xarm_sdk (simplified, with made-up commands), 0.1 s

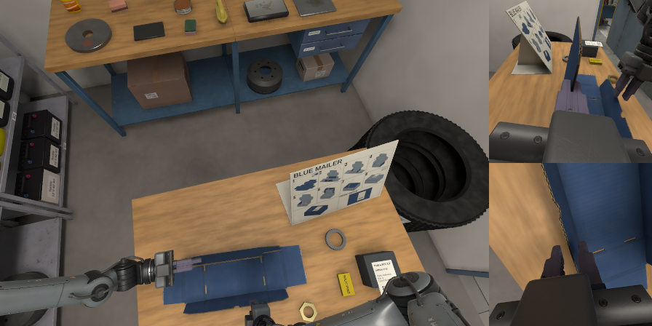R 42 -45 95, 16 20 -97, 97 13 19, 24. L 167 146 231, 26 -95 -16, -97 -24 -10, 2. Base. Camera 216 6 998, 36 4 -93, 11 -99 0
right.set_servo_cartesian([41.8, -45.2, 95.0, 168.8, -9.8, 99.4])
right.set_gripper_position(213)
left.set_servo_cartesian([167.4, 145.8, 230.7, -149.2, -79.1, -106.2])
left.set_gripper_position(21)
base.move(0.0, 0.0, 0.0)

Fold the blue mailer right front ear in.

right.set_servo_cartesian([22.6, -70.9, 99.9, 172.8, -14.4, 81.6])
right.set_gripper_position(0)
left.set_servo_cartesian([165.2, 147.1, 224.8, -153.8, -78.8, -101.9])
left.set_gripper_position(0)
